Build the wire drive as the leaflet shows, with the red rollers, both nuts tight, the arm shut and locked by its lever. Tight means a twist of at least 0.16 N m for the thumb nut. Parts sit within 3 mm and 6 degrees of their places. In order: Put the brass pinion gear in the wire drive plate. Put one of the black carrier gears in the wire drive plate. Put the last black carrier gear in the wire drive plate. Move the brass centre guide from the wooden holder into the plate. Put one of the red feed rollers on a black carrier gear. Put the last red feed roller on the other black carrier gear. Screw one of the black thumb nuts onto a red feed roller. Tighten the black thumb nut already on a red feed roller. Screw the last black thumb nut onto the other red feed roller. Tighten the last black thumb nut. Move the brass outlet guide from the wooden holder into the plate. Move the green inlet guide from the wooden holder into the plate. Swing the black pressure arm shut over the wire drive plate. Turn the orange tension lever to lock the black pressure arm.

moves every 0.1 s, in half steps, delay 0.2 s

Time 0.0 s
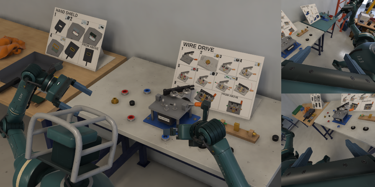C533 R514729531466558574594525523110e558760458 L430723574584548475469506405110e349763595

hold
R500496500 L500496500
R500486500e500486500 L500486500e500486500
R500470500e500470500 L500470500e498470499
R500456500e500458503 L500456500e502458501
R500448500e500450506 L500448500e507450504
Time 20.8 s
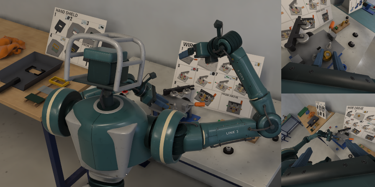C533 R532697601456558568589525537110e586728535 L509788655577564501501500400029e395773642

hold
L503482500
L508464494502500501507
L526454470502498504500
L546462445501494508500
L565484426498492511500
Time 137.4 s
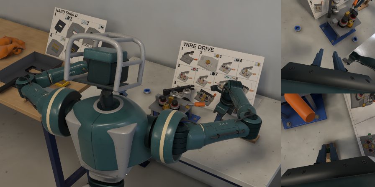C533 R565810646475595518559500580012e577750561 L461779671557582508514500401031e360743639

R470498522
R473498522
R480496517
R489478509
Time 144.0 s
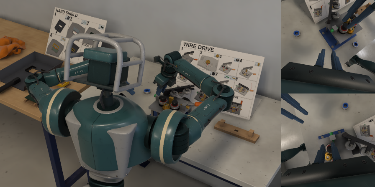C533 R504779659471592528568499573020e564738584 L476779675556582509516500401020e374745646

R559508384511520512500 L628498533501494498500
R558506386511520512500 L628498533501494498500e629490517
R554506396511518509500 L627498531
R547506410509514508500 L620498530503494500500
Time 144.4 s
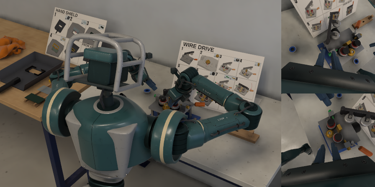C533 R516779636469586540578500562020e581741556 L502779681556582511520499402020e401746653

R535504432508510507500 L600502526
R523502456505508504500 L574506519501496498500
R511502478 L542512513
L516516506
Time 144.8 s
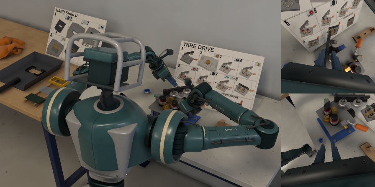C533 R524780622469582547583500556020e586741538 L521779686555582512522500402020e419744652

L502512504
hold
hold
hold
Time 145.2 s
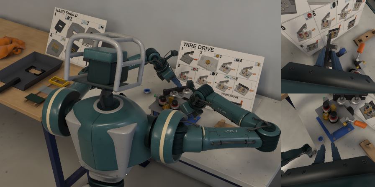C533 R524780620469582548584500555020e586741534 L525781687556582513523500403020e425744650

hold
L499518502500498500500
L500534503
L500536503
L502526501
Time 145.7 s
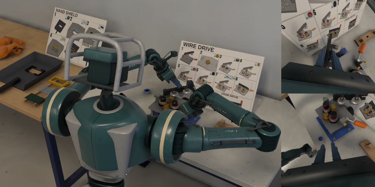C533 R524780620469582548584500555020e586741534 L525784688556582514524500403020e425746650

L500512500
hold
hold
L499500502500498500489
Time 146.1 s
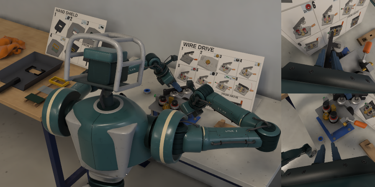C533 R524780620469582548584500555020e586741534 L525788688556582514524500403020e426747650

hold
L500500500
L500500500500500500496
hold
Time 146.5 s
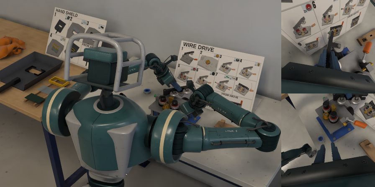C533 R524780620469582548584500555020e586741534 L525788688556582514524500403013e425747650

L500500500500500500496
L499500502500500500504
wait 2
L501500496500508500500
L501500490500516500500
L502500483500528500500
L501500477502536501500
L500500476502540501500
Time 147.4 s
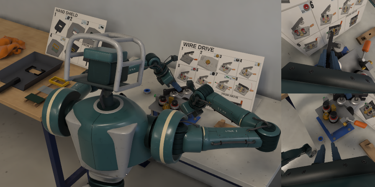C533 R524780620469582548584500555020e586741534 L525788686557582510517500401013e426748649

L497500476502540501500
L496500478500540500500
L494502476500540500500
L493502478502540501500
